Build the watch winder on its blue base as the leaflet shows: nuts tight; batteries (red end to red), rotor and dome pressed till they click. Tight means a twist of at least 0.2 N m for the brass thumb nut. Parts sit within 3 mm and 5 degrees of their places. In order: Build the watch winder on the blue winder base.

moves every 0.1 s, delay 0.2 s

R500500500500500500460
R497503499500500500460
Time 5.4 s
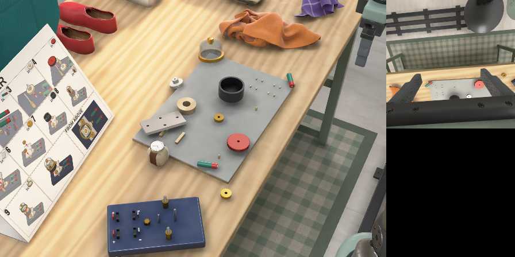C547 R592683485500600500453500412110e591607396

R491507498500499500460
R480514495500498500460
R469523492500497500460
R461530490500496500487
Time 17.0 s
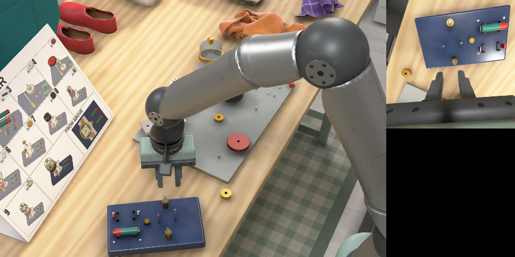C547 R486736433499600500401500483027e547619401

R516502516500468499500
R517502516500467500500
R517501516500467500500
R516502515500468500500
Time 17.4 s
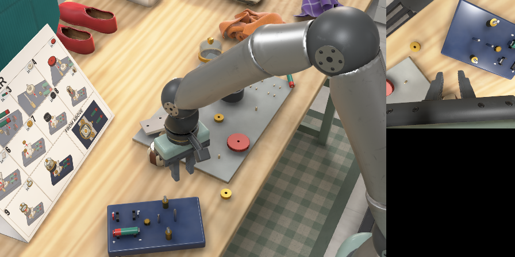C547 R493737440500600500421500438027e552618406

R516503515500468500500
R517502516500468500500
R517502516500468500500
R516502516500468500500
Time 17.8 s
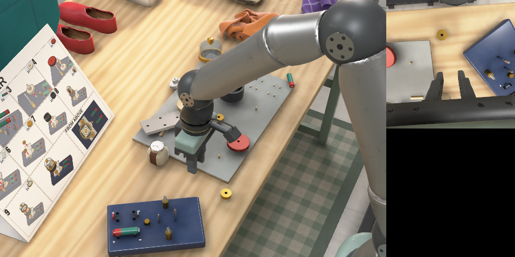C547 R500738447500600500461500408027e557618412

R516502516500468500500
R517502516500468500500
R517502515501468500500
R516502515501468500500
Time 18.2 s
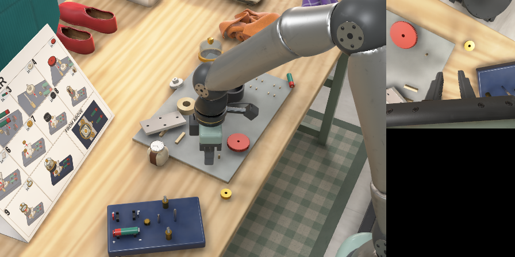C547 R508739455500600500510500400027e562618417

R516502516500467500500
R516502516500467500500
R517502516500468500500
R517502516500468500500
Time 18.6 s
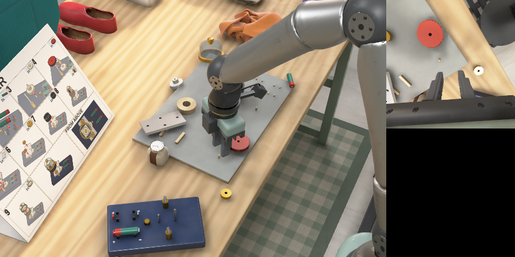C547 R515740462500600500556500417027e568619422

R516502516500468500500
R516501515500468500500
R516502515500469500500
R515502515500471500500
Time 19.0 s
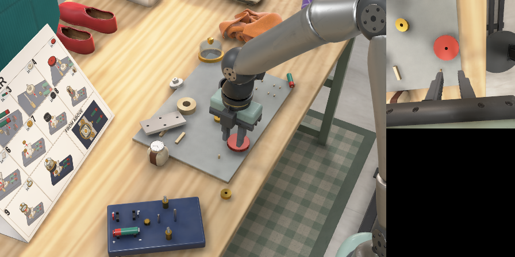C547 R522740469500600500589500454027e574621427

R513503513501475500500
R510505509501480500500e512506510
R506510505500488500500
R503514503500495500500
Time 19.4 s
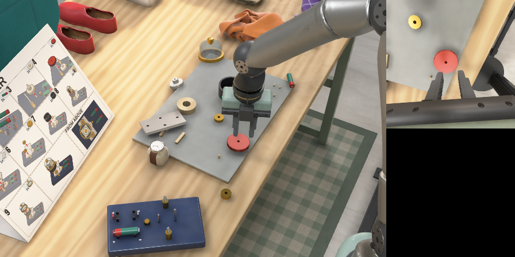C547 R529741476500600500600500497027e581623432

R500510501
R500503500
hold
hold
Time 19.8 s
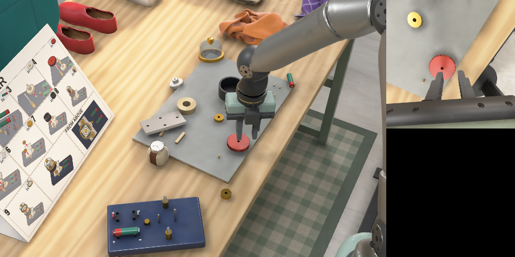C547 R530746477500600500600500508027e582625436

hold
B500494500
B500483500
B500471500
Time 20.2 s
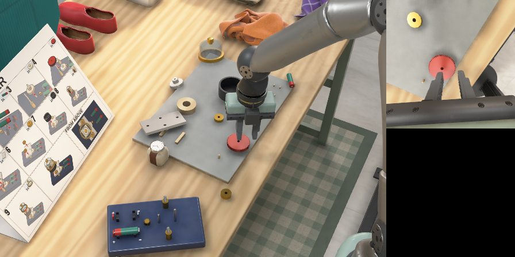C547 R530746477500600500600500508027e582625436

B500460500
B500451500
B500444501
B500439501
